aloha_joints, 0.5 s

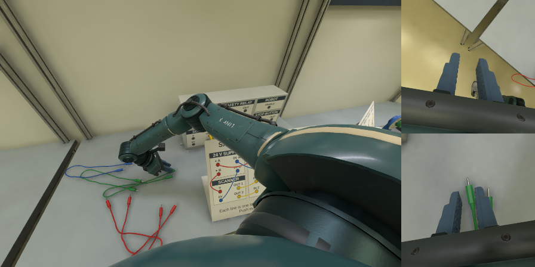R joints 82 12 -123 64 84 -89 157, 497 -213 37, -13 -57 -81, -98 19 2, 20. L joints 72 111 -47 131 101 -81 26, 325 417 368, 46 1 -89, 1 -100 0, 25. Torso joints 498. Base. Head -41 40. Camera 94 -56 585, 58 -50 -64, -65 -76 0
[1.263, 1.932, -0.817, 2.288, 1.757, -1.408, 0.451, 0.22, 1.438, 0.212, -2.142, 1.119, 1.465, -1.552, 2.740, 0.18, 0.498, 0.000, 0.000, 0.000, -0.712, 0.699]

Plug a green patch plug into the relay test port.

[1.261, 1.928, -0.815, 2.288, 1.755, -1.410, 0.454, 0.22, 1.381, 0.204, -2.148, 1.064, 1.438, -1.516, 2.735, 0.18, 0.498, 0.000, 0.000, 0.000, -0.711, 0.699]
